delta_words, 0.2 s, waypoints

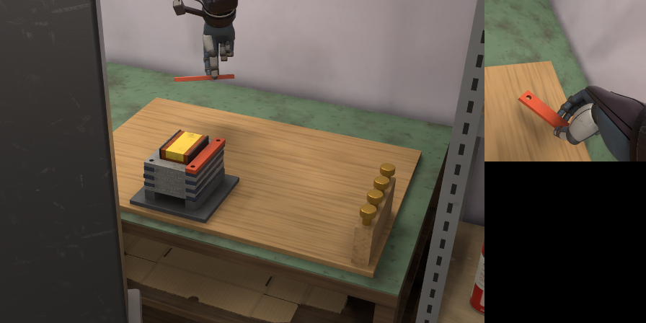R -53 551 1278, 4 94 -33, -10 33 94, 14, tips 11 23 105, 20 50 105, 5 50 105, -8 36 47, -19 35 43. Base. Camera 700, 1 51 86, 100 -1 0

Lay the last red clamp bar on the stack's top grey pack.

R left 12 down 4 near 26 tipnear 2 ccw 18 close 14t502525491i498489496m499489495r500500501l500500501 B500500500
